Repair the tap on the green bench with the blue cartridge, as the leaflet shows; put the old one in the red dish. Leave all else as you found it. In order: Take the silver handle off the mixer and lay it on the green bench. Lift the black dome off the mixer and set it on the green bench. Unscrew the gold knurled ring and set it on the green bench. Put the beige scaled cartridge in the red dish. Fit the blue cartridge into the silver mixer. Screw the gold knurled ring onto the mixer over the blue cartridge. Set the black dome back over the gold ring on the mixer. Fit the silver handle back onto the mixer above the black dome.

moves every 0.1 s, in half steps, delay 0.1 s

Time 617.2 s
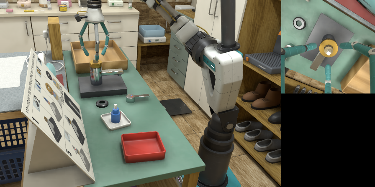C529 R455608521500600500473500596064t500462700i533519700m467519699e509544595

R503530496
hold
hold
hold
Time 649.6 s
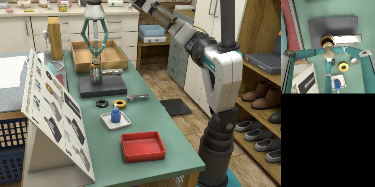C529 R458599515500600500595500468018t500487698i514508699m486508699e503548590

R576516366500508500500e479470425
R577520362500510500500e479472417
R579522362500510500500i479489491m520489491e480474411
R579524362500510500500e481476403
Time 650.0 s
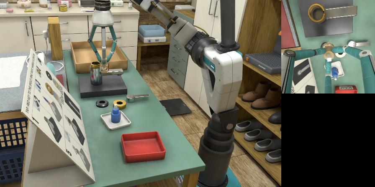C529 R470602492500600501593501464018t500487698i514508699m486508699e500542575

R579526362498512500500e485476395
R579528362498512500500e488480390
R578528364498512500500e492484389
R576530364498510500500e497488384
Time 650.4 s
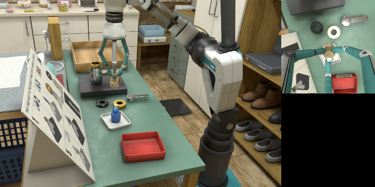C529 R483607469500600501590501457018t500487698i514508699m486508699e498538556

R576530364498510500500e502492378
R576532364498510500500e509494376
R578534364498510500500e514500372
R578538364498510500500e520506370
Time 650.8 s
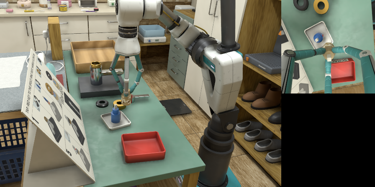C529 R495612446500600501588501452018t500487698i514508699m486508699e500536534

R572538373498508500500e523512378
R563536390498508500500e522518392
R549532413e520516416
R536530438e512520437
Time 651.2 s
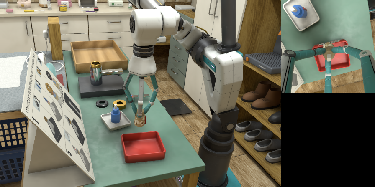C529 R507619425500600501585500447018t500487698i514508699m486508699e504538514

R524522460e507514461
Rt500514496m521490492e502510480
hold
hold
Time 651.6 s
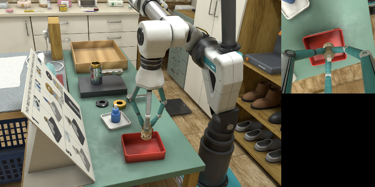C529 R510623418500600500585500447018t500487699i514508699m486509699e505539509

hold
hold
hold
R502518500
R502536498
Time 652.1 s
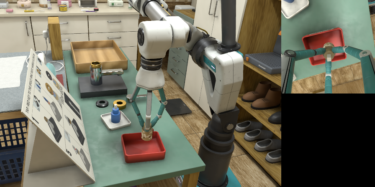C529 R511623418500600500585500447018t500487699i514508699m486509699e505539509

R502550498i478490491
R502552498
R502542500
R504530501e495510495
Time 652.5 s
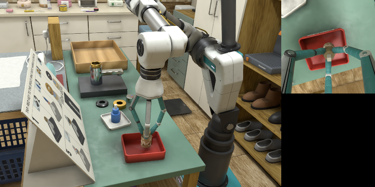C529 R511632418500600500585500447018t500487699i514509699m486509699e503543508

R502514500
hold
hold
hold
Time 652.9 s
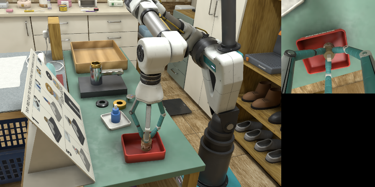C529 R511634418500600500585500447018t500487699i514509699m486509699e503543508

hold
Rt500510497i484492494m516492494
Rt500503499i494497498m505497498
Rt500499500i501500500m499500500
R502496498t500499500i501501500m499501500
R502476498t500498500i501501500m499501500
R502452500t500498500i501501500m499501500
R494432513500496500500t500493500i504502500m496502500
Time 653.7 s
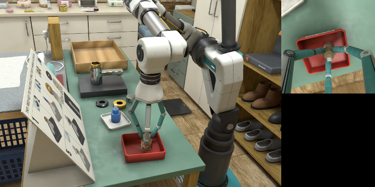C529 R511632418500600500585500447023t500485699i516510699m484510699e503542508

R480428529502486500500t500491500i506503500m494503500e498482534
R456442561502464500500i504502500m496502500e478492565
R434458590500442500500e456510594
R420474613500424500500e442528615
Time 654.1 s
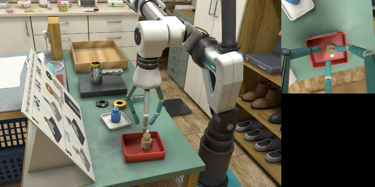C529 R506621424500600500591500458037t500475699i522513699m479513699e500540518

R412484622500416500500e443538622
R415490618502418500500e452542617
R422494612502424500500t500499500e460544604
R437500588502442500500e472536582
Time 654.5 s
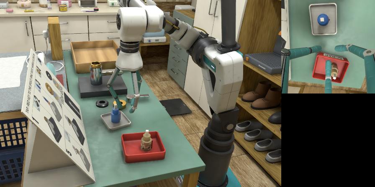C529 R491618444500600499600500504037t500475699i522513699m479513699e492546539

R456504563502462500500e480532561
R477504534502480502500e490518533
hold
R500500502
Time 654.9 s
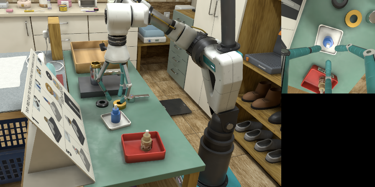C529 R483619455500600500597500526038t500474699i522513699m479513699e489550547

hold
hold
hold
R500516498500490500500
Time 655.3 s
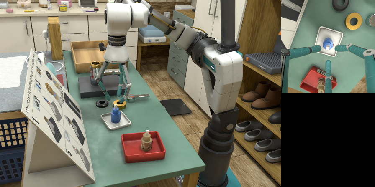C529 R483619455499600500596500526038t500474699i522513699m479513699e490550547

R498534498500482500500
R496554499500474500500
R496564499500474500500e481540505
R498560500500482500500e485532505
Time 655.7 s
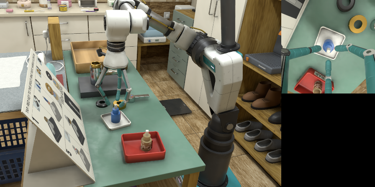C529 R482627455500600500592500538038t500474699i522513699m479513699e487555547

R502548498
R502528498
hold
hold
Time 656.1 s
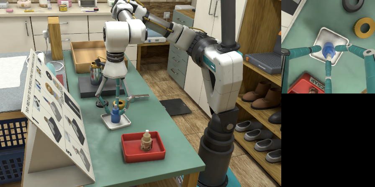C529 R482634455500600500591500542038t500474699i522513699m479513699e486557547

hold
Rt500502500i498499500m502498500
Rt500507500i493496500m506496500
Rt500511500i490494500m510494500
Rt500511500i490494500m510494500
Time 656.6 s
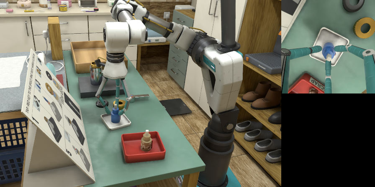C529 R482634455500600500591500542027t500480699i517510699m483510699e486557547

Rt500500499i498499499m502499499
Rt500503498i491495496m509495496
Rt500510496i484491493m516491493
Rt500514495i482490492m518490492
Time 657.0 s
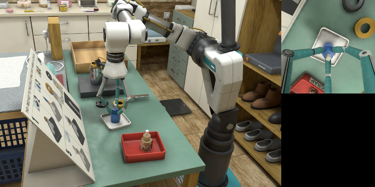C529 R482634455500600500591500542020t500483698i514508699m486508699e486557547

R502494498
R502478498
R502456500
R498428510
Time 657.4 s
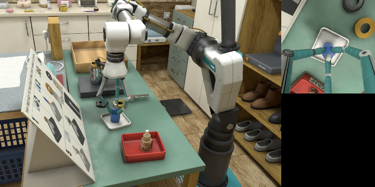C529 R482632455500600500591500542018t500485698i514507699m486508699e486556547

R494406523500502500500e518464524
R481398547500506500500e520464544
R473400570500506500500e521468561
R464412593502508500500e522476577
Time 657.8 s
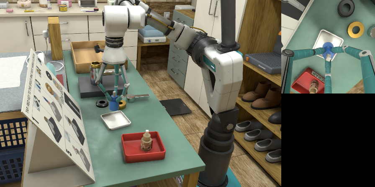C529 R480617461500600500592501540018t500485698i514507699m486508699e490550554

R457424608502508500500e522486588
R453436619502510500500e522498598
R450448625500510498500i483490493m517489493e522508600
R448458629500510498500e521516595
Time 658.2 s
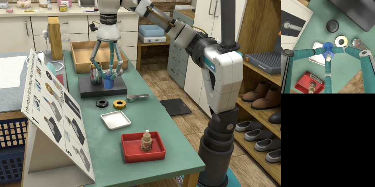C529 R472605479499600500594501535018t500485698i514507699m486508699e494549570

R447466632502510500500e524516590
R447474632502510500500e524524588
R447480631502508500500e527522582
R454486616502506500500e532512571
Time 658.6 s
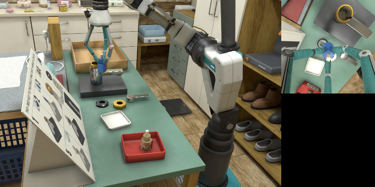C529 R463599502500600499595500530018t500485698i514507699m486507699e498552585

R462492597502506500500e532502557
R473500570e523504541
R481508547e513510529
R491508525
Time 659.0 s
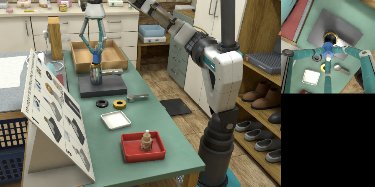C529 R456599518500600500596500527018t500485698i514507699m486507699e503552594

hold
R502498500
hold
hold
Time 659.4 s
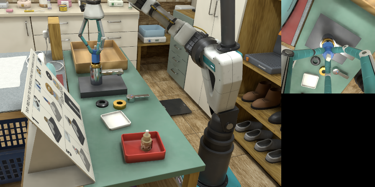C529 R455600521500600500596500527018t500485698i514507699m486507699e503553594

R502498498500502500500
R502498498500508500500
R502500498500514500500
R502504498
R502506498
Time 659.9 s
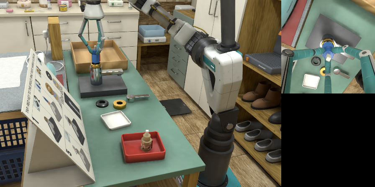C529 R455600521500600500598500522018t500485698i514507699m486507699e503553595

R502510498
R502510498
R502510498
R502510498
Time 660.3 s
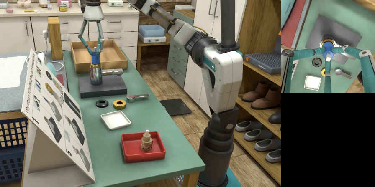C529 R455602521500600500598500521018t500485698i514507699m486507699e503554595

R502512498
R502512498
R502512498
R502510498i484489493m517488493
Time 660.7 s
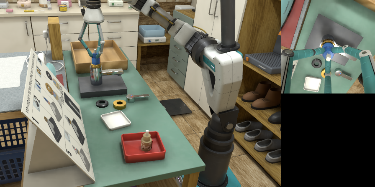C529 R455605521500600500598500521018t500485698i514507699m486507699e503555596

R503510496
R503510496
R502512498
R502512498
